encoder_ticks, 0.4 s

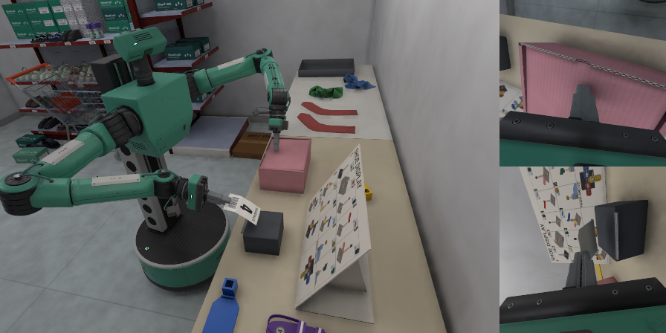R joints 108 80 -121 127 0 -34 1, 615 -346 938, 95 21 -24, -23 -7 -97, 0. L joints 105 35 -106 98 110 -57 68, 614 66 896, 8 -42 -90, -16 89 -43, 0. Torso joints 498. Base. Camera 1031 -919 1524, -41 73 -55, 90 43 -9
3275,2955,666,3495,2048,1665,2062,0,3242,2447,840,3167,3303,1400,2818,0,498,0,0,2048

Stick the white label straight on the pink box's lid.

3311,2956,641,3499,2069,1666,2049,0,3243,2445,842,3164,3306,1396,2817,0,494,0,0,2048
